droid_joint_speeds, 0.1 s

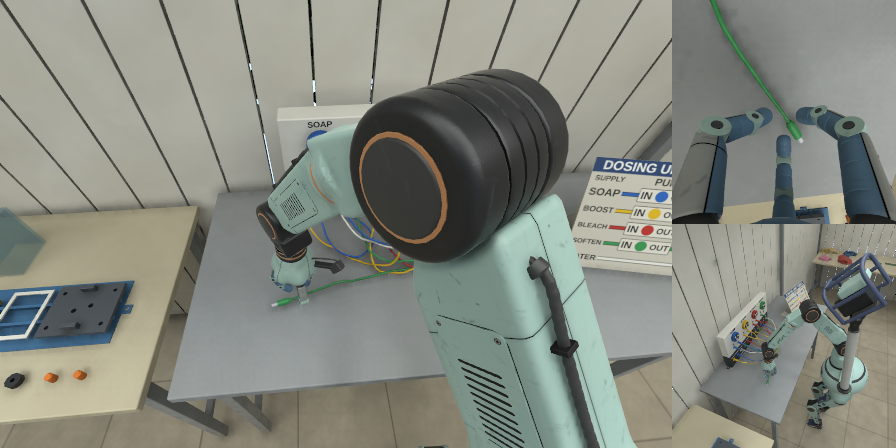R joints -31 30 106 -6 38 -99, 403 252 54, 1 0 -100, -71 70 0, 31, tips 0 -23 147, 20 12 147, -20 11 146. Torso joints 278. Base. Head -6 49. Camera 50 202 676, 66 -7 -75, -10 -99 0

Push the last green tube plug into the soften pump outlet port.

[-0.04, 0.18, -0.08, -0.12, -0.12, 0.06, 0.78, 0.000, 0.000, 0.000, 0.000, 0.000, 0.000, 0.000, 0.000, 0.000, 0.000, 0.000, 0.000, 0.00, 0.00, 0.00]
